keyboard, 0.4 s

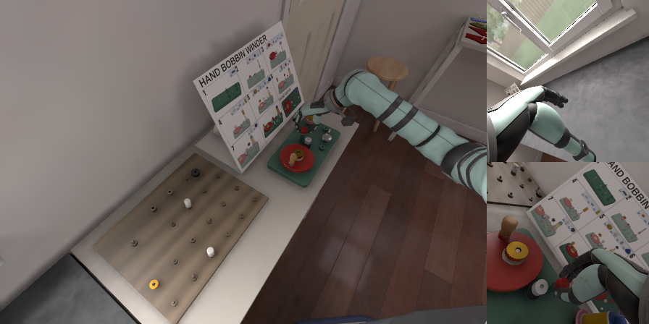R 207 538 543, 0 100 0, -93 0 37, 16, tips 12 25 105, 20 52 106, 5 55 105. L -112 294 -304, 0 100 0, 100 0 8, 81, tips 13 10 103, 18 -89 104, 3 -90 105. Base. Camera 612, 2 79 61, 100 -3 0

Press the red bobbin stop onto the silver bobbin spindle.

R> f6 s2 x15 middle 1 0 0
